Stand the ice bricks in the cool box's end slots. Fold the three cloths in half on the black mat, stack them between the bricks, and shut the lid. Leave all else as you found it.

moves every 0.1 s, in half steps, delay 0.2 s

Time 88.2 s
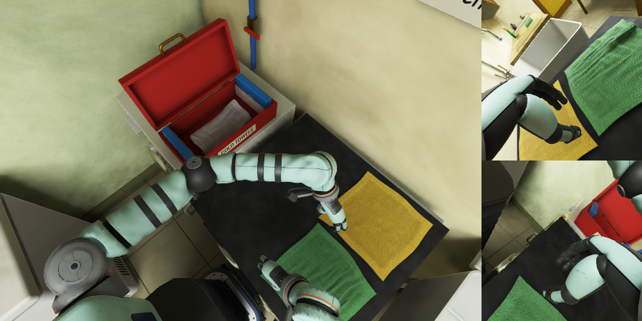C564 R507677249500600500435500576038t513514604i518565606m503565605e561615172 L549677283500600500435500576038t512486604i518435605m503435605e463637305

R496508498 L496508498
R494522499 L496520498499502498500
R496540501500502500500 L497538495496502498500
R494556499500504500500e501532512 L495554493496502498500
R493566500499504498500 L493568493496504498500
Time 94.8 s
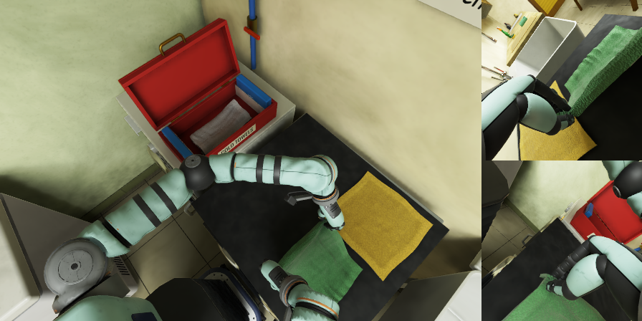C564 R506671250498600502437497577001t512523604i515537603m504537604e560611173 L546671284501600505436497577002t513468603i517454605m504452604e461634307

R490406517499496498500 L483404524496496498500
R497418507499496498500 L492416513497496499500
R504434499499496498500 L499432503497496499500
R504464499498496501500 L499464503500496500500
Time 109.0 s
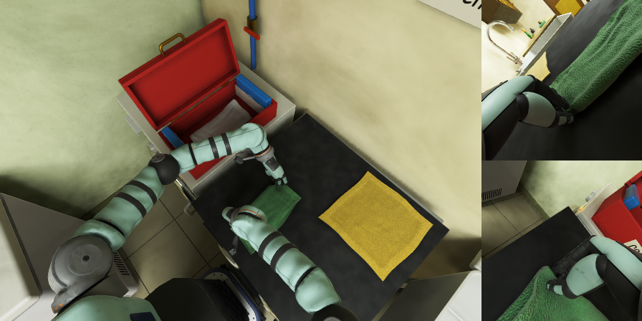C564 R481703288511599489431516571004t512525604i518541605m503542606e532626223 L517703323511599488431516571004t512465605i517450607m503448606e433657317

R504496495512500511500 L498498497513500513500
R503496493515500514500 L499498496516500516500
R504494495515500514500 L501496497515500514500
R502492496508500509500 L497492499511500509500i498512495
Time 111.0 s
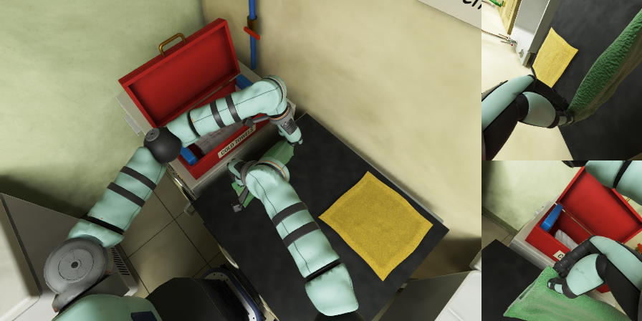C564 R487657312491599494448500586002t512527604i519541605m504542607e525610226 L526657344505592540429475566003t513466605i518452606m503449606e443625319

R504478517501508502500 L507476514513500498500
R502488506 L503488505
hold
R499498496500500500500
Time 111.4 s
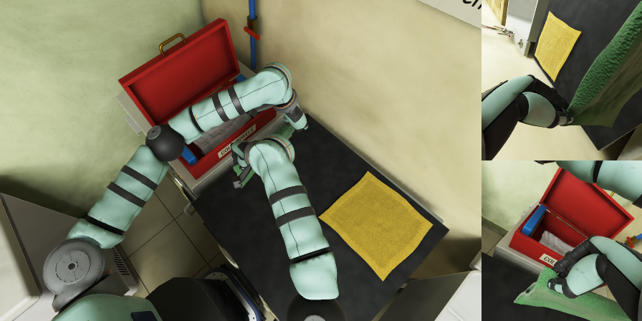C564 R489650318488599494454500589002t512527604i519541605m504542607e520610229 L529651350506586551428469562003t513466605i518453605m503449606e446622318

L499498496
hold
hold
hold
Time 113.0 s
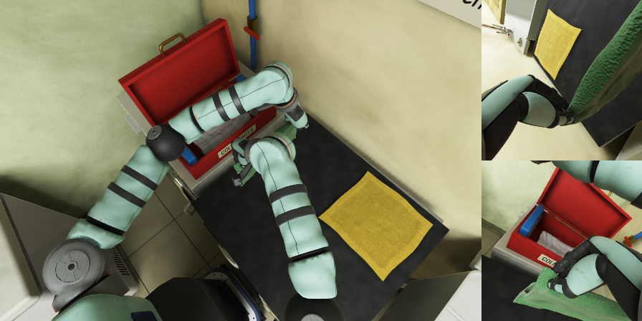C564 R489650319487599494454500589002t512527604i519541605m504542607e519610229 L529650350506586551428468562003t513466605i518453605m503449606e446622318

B500521501
B500535501
B500547501
B500555502
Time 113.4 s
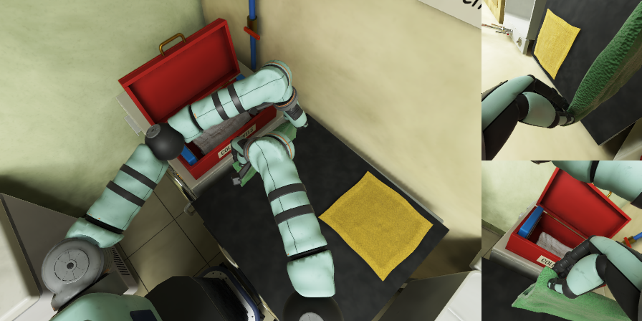C564 R486650322487599494454499589002t512527604i519541605m504542607e513610236 L526650353506585552428467561003t513466605i518453605m503449606e440622325

B499559502
B499559502
B500556501
R504498488 L505496489 B500549501
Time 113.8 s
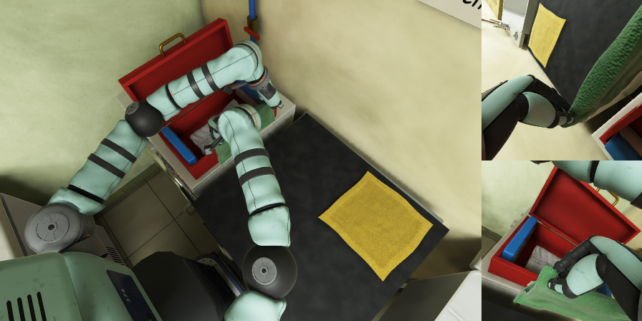C564 R468650343488599493454500589002t512527604i519541605m504542607e497610255 L507651375506586551428469561003t513466605i518453605m503449606e423622344

B500539501
B500526501
B500512501
hold
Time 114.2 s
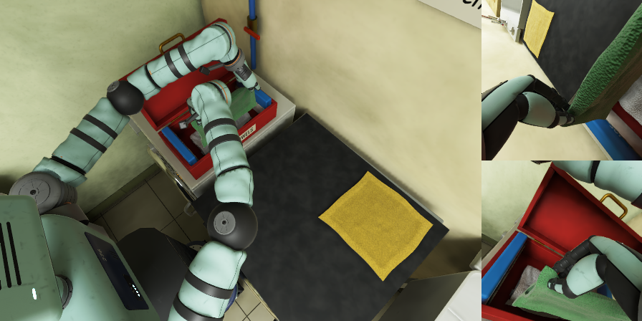C564 R454650358488599493454500589002t512527604i519541605m504542607e486610268 L494651390506586551427469561003t513466605i518453605m503449606e411622357

hold
hold
hold
hold
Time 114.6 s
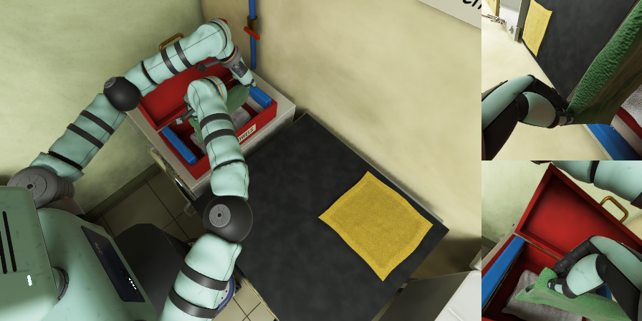C564 R454650357487599494454499589002t512527604i519541605m504542607e485610269 L494650389505586551428468561003t513466605i518453605m503449606e411622357

hold
hold
hold
R502496492 L500496493
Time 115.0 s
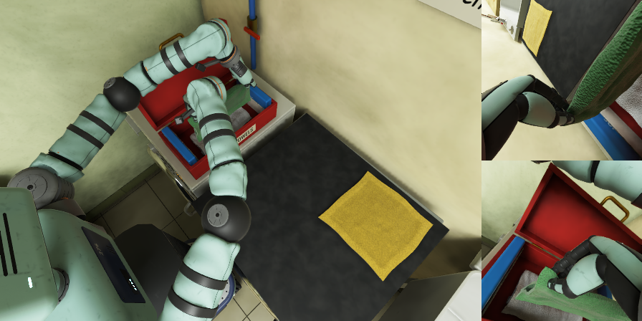C564 R453650359488599493453500589002t512527604i519541605m504542607e485610269 L493650391506586551427469561003t513466605i518453605m503449606e411622357

hold
hold
hold
hold
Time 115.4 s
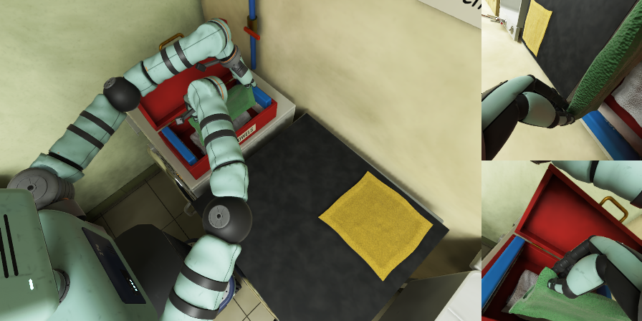C564 R454650358487599494454500589002t512527604i519541605m504542607e485610269 L493650390506586551427468561003t513466605i518453605m503449606e410622357

hold
L501498494
hold
hold
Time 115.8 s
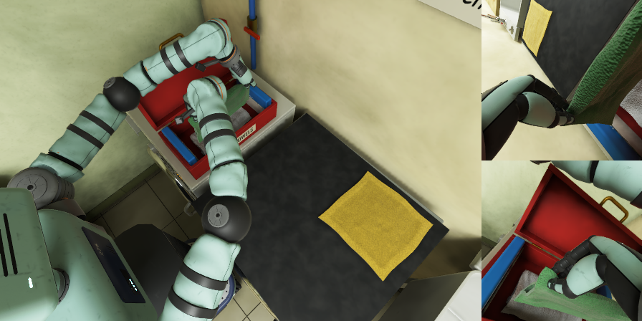C564 R454650358487599494454500589002t512527604i519541605m504542607e485610269 L493650391506586551427468561003t513466605i518453605m503449606e411622357

hold
hold
hold
hold
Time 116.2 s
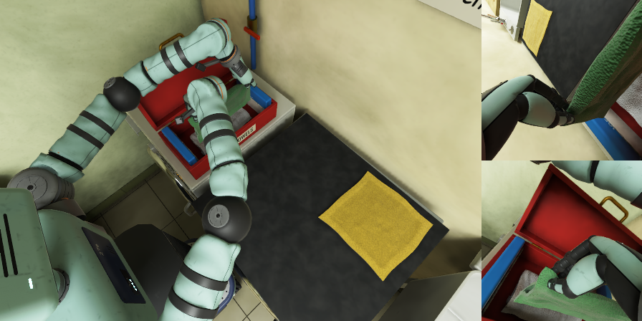C564 R454650358487599494454500589002t512527604i519541605m504542607e485610269 L493650391506586551427468561003t513466605i518453605m503449606e411622357

hold
hold
R498506494 L501506494
R500516493 L503514493501500502500
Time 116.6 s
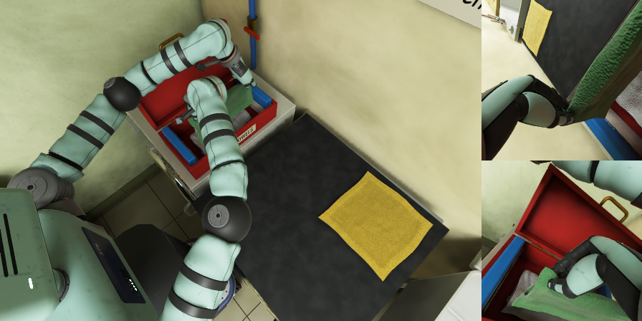C564 R454650358487599494454500589002t512527604i519541605m504542607e485610269 L493650390506586551427468561003t513466605i518453605m503449606e411622357

R503528491 L506526491502500503500
R507538488501502502500 L508538490503498505500
R507548488503502501500 L509548489502498506500
R505556487503502501500 L511554488503498508500
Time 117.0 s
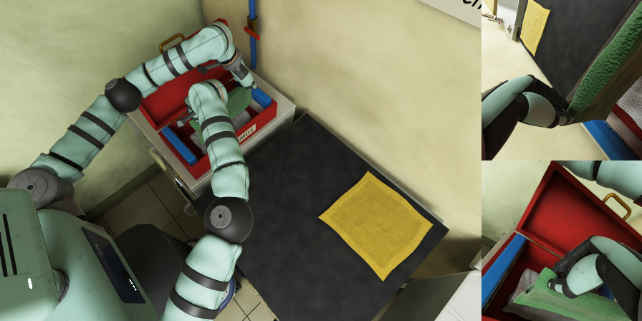C564 R454654358487599494454500589002t512527604i519541605m504542607e488613268 L494654390504585552428466560003t513466605i518453605m503449606e412624357

R504558488504502502500 L507558488506496508500
R500558490507502503500 L503560491507496507500
R495556496508500504500e509538496 L498556497507496507500
R489554502511500505500e501540502 L491554504510494508500
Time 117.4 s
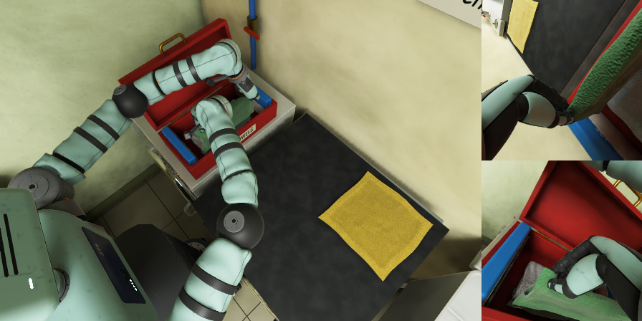C564 R456666356486599497455497589002t512527604i519541605m504542607e492620267 L496666388498583555428460557003t513466605i518453605m503450606e414629355

R484552511511502505500 L486552512513494508500
R477550516512502504500 L481550518514494510500
R472548519516502501500 L476546521514492510500
R471546522517502500500 L473544524514492510500
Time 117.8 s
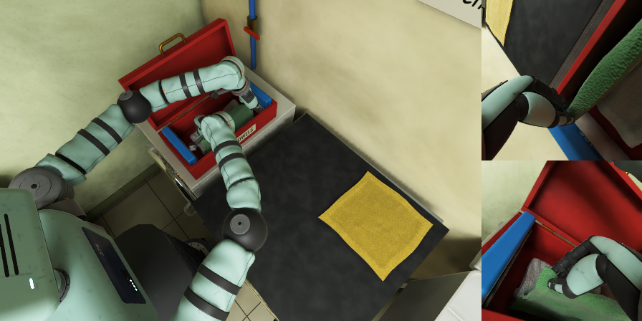C564 R454678359482598504456489589002t512527604i519541605m504542607e491628268 L494678391490578561429451551003t513467606i518453605m503450606e414634355

R468542524519500496500 L470542528516492509500
R466538525522500493500 L472540529516492509500
R468532524519502492500 L472532526513494508500t502482493
R472526519516500491500 L476526521512494507500
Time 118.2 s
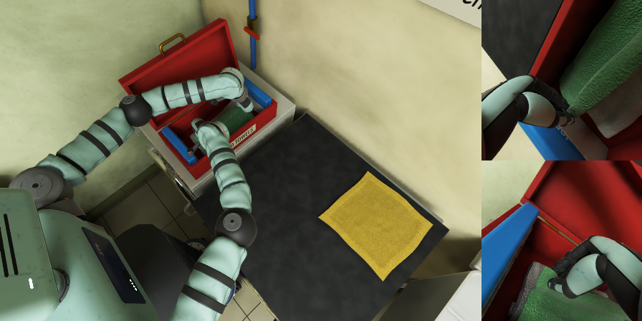C564 R448688366484597516457478587002t512527604i519541605m504542607e484636270 L488688398481570569430441540003t513467606i518453605m503450605e413638355

R477520513513500494500t502514496 L483518514509496503500
R485512506509500496500 L488510508507498503500
R492504498505500497500 L494502502
R497500495
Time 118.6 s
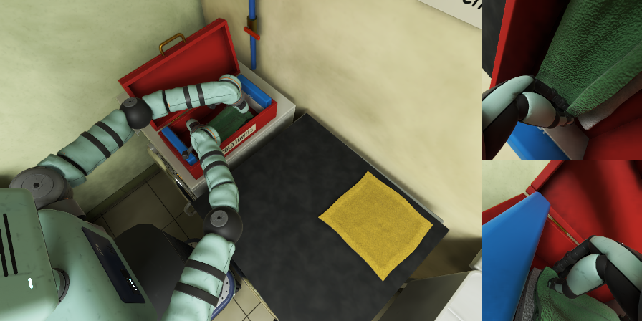C564 R443693371488596526456471585002t512527604i519542605m504542607e478640272 L483693403476564573431435533003t513467606i517453605m503450605e412640355

Ri498490496
hold
Ri498490496 Lt502483493
Rt502509497i498497498m500499497 Lt501490496i500504499m500501499
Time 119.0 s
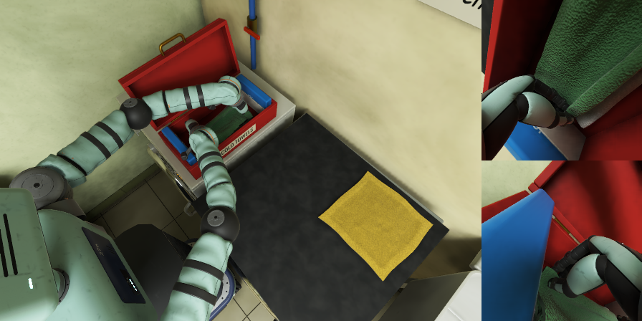C564 R443694371490596527456471585002t512527604i519542605m504542607e477640272 L483694403475563574432435533003t513467606i517453605m503450605e412640355

Rt501499500i500510501m499510499 Lt500504499i500494500m500494500
Rt501492501i500517501m500516499 Lt500513499i500487500m500489500
Rt501489501i499517499m500514499 Lt500515499i500486500m500490500
Rm500511499
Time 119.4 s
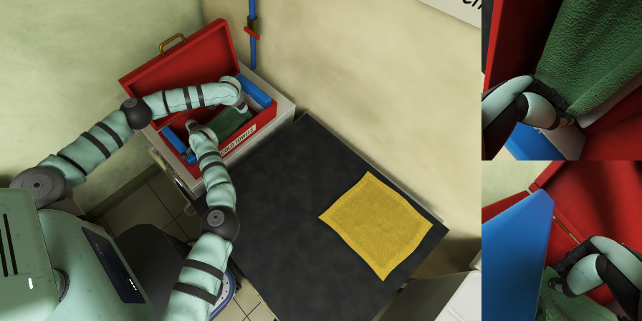C564 R442694371490596527455471585007t512528604i518547606m503548606e477640272 L483694403475563574432435533007t513469605i518451605m503447605e412640355

Rt500496500m500505500 Lt500506500i500496500
Ri500501500m500502500 Lt500502500
hold
hold
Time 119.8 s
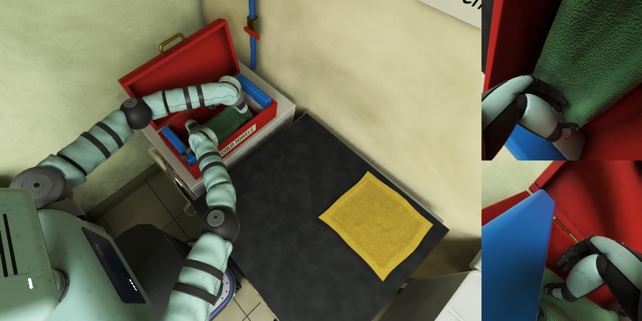C564 R442694371490596527455471585030t513518605i518560605m504561605e477640272 L483694403475563574432435533031t512483604i518440605m503439605e412640355

Lt500499500
R501490494 L499492496
R502484492498500501500 L501484494497500499500
R505474489494500502500 L503472491494502499500
R508462487488500501500 L505462487492504496500
R510448483483500500500e507460503 L509448482487508492500
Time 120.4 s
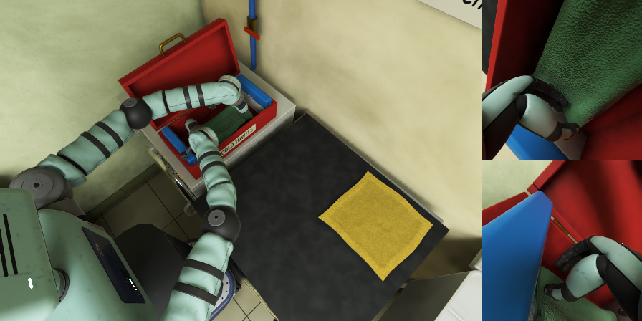C564 R443692371489596526456472585030t513518605i518560605m504561605e479638272 L483692403475564573431436534030t513482604i518439605m503439605e412639355

R516438477480500499500e509450503 L514436478480510489500
R525434469476498500500 L521432471477510487500
R530436462474498498500 L526434463474512484500
R532446461477498501500 L529444461477512484500
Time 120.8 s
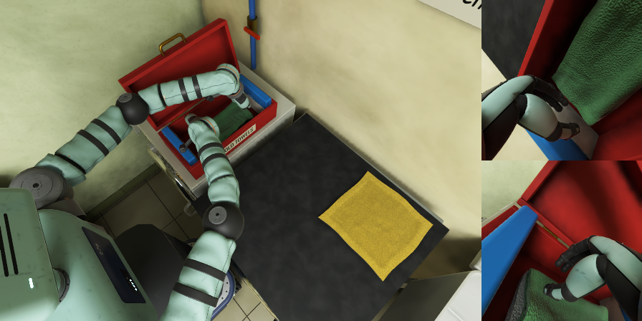C564 R446681367489599513456484588030t513518605i518560605m504561605e482628272 L486681399484574566430445545030t513482604i518439605m503439605e411634356

R530456462481498504500 L527456465481510484500
R524470471485500503500 L520470472487508487500
R515482480491500501500 L512480482493504493500
R507488488 L505490489496502498500
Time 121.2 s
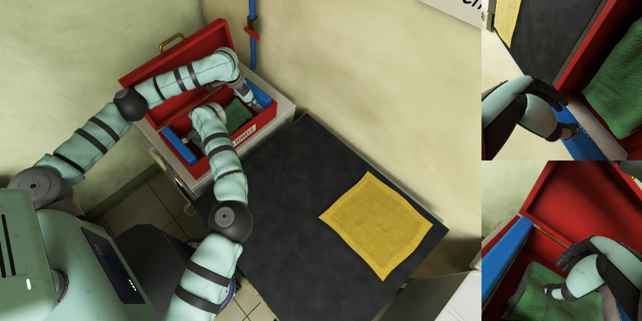C564 R453671359488599497455497589030t513518605i518560605m504561605e487621270 L493671392499584554428462558030t513482604i518439605m503439605e412631356

R503494493498500501500
L499496496
hold
hold
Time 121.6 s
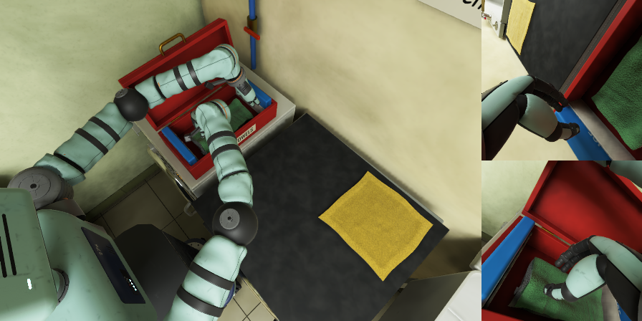C564 R454669358487599494455500589030t513518605i518560605m504561605e488621269 L494670390501586551429465561030t513482604i518439605m503439605e413631356

B500492500
B500479500
R505494489 B500465500
B500454499
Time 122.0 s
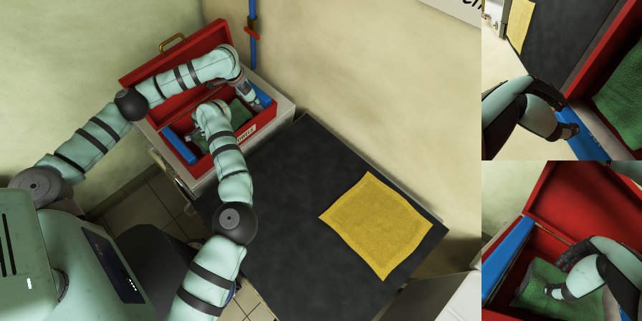C564 R455670357488599493455500589030t513518605i518560605m504561605e491621266 L495670389501586551429465561030t513482604i518439605m503439605e415631353

B500446498
B500441499
B500441499
B500446499
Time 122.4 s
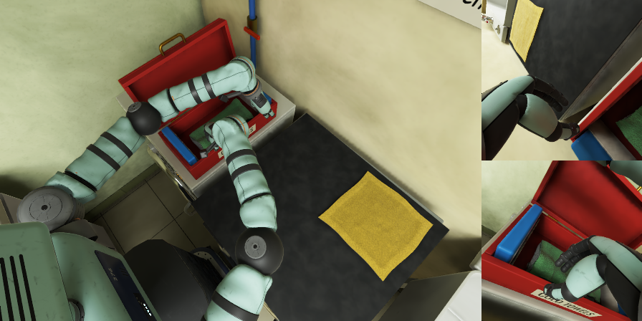C564 R471669340487599494455500589030t513518605i518560605m504561605e506621248 L511669372501586551429464561030t513482604i518439605m503439605e431631335

B500453499
B500464499
L494498502499500498500 B500477499
hold
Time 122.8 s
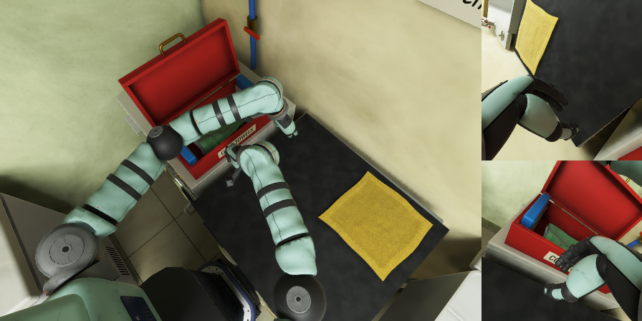C564 R486669322487599494455499589030t513518605i518560605m504561605e519621233 L526669354501586552429464561030t513482604i518439605m503439605e445631320

hold
R493500505 Lt500501500i500499500 B500500500
R507498495t500496500i500504500m500504500 L492498496497500499500t500504500i500496500m500496500
R526498482502498499500 L499496481496500501500
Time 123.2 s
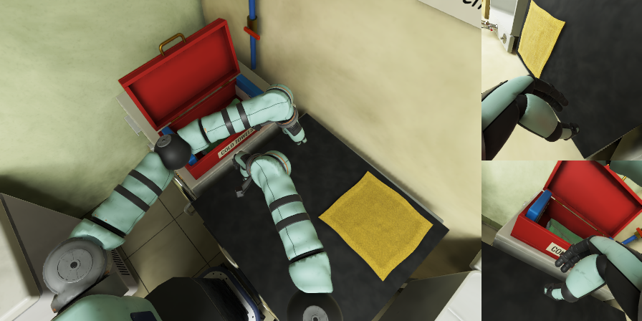C564 R488669320487599494455500589030t513518605i518560605m504561605e521621231 L528670352502586551429465561030t513482604i518439605m503439605e446631318

R547500473505496497500 L496498476491500501500
R561502473505494494500 L487502477488502501500
R570504471504492492500 L481504476484502501500
R579506470503492491500 L477504474481502501500
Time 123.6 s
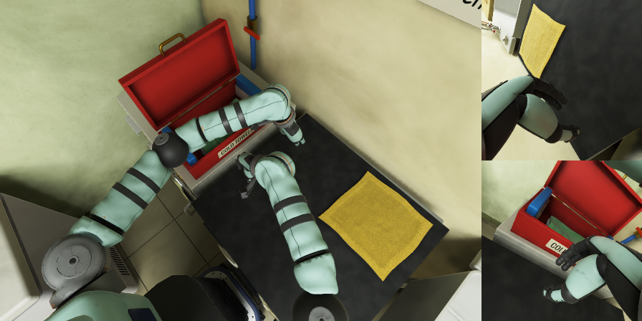C564 R495670317489599496453499588037t512514605i518564605m504565605e528622227 L527670349502589546429468563037t512485604i518435605m503435605e444632319

R586506466504492492500 L476506473478502500500
R588506462506492491500e542510466 L479506469478500500500
R588506462506492491500e537508465 L480504468479500502500
R586506463505492489500 L480504470479502502500
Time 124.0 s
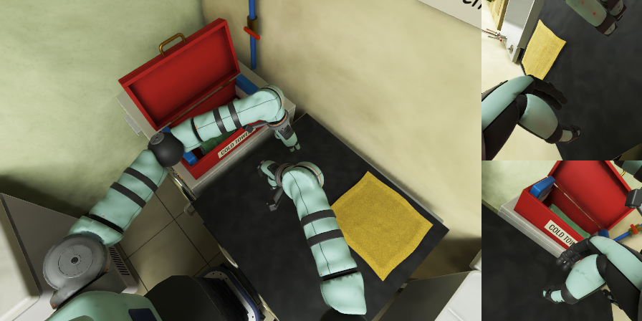C564 R513672311496600499448499585038t512514605i518564605m504565605e538624219 L523672344502594533430478568038t512486604i518435605m503435605e440635321

R587508465505492489500 L478506471479502502500
R586508466506492491500 L477508470479502502500
R586506466504492492500 L480506470480502499500
R586506466503490491500 L480506470481502501500
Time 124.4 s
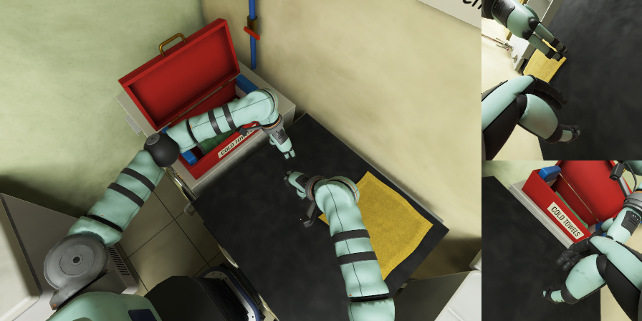C564 R533674303503600503443499582038t512514605i518564605m504565605e545627210 L518674337501598518431487571038t512486604i518435605m503435605e436638322

R577506467506492491500 L482504474482500502500
R563504471504494492500 L484504477484500501500
R544502479503496493500 L488502482488500501500
R527500486 L490500490493500500500
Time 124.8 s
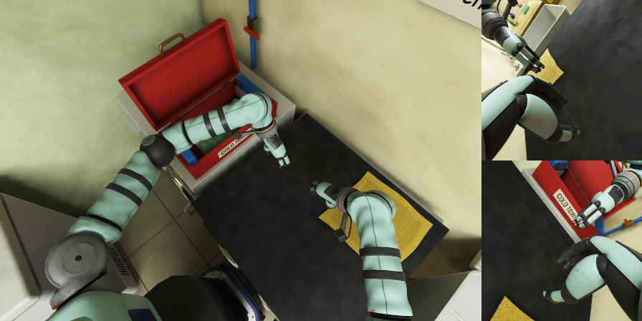C564 R551676297509599508437500578038t512514605i518564605m504565605e549630205 L514676331500600505432497573038t512486604i518435605m503435605e432641323

R512498492
L498498497
hold
hold
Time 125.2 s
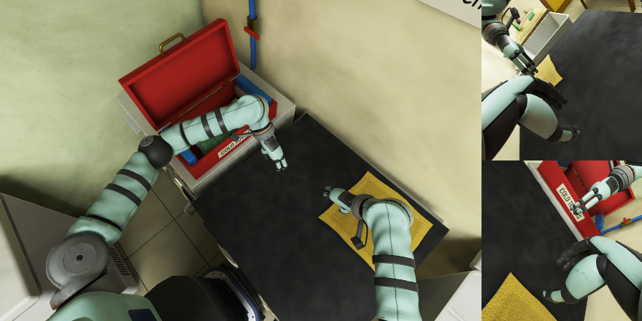C564 R556677295511599508437500577038t512514605i518564605m504565605e549631204 L513677329500600500432500573038t512486604i518435605m503435605e431641323

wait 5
R498502497500502500500
R498512497499508503500e498502504
R499526498498514504500
R501536497496520505500
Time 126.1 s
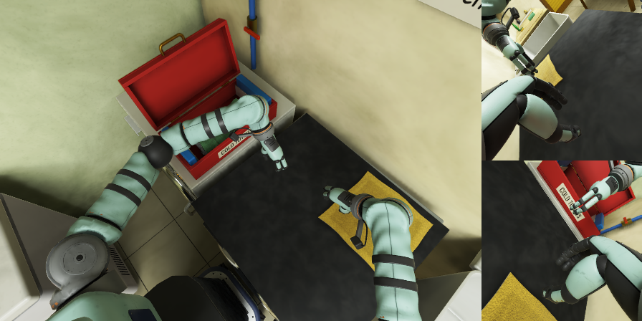C564 R556678295511599508438500578038t512514605i518564605m504565605e549631204 L513677329500600500432500573038t512486604i518435605m503435605e431641323

R499546498496526508500
R499552498497530509500
R499554498496532508500
R501552497496530508500
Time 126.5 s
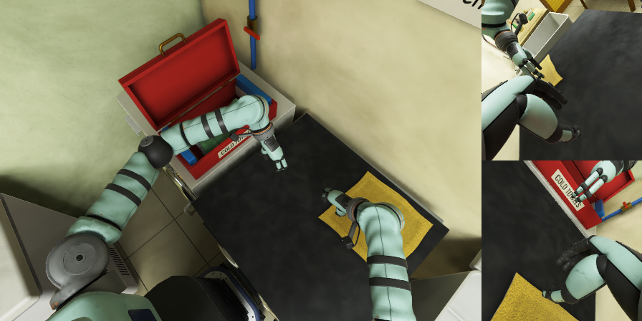C564 R556687295506600503452500588038t512514605i518564605m504565605e549635204 L513677329500600500432500573038t512486604i518435605m503435605e431641323

R501548497497522507500
R499540498498516504500
R498532497498510501500
R498522497
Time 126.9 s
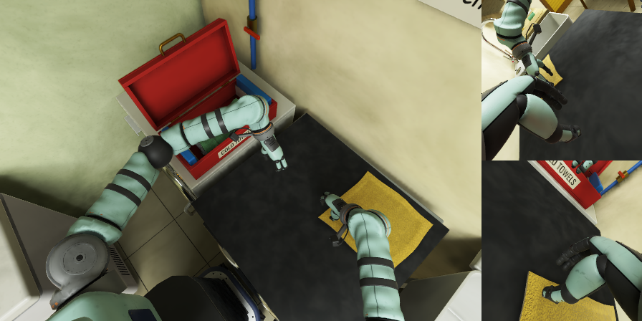C564 R556699295501600500470501595038t512514605i518564605m504565605e547640205 L513677329500600500432500573038t512486604i518435605m503435605e431641323

R498514497500502500500
R498506497
R498504497
hold
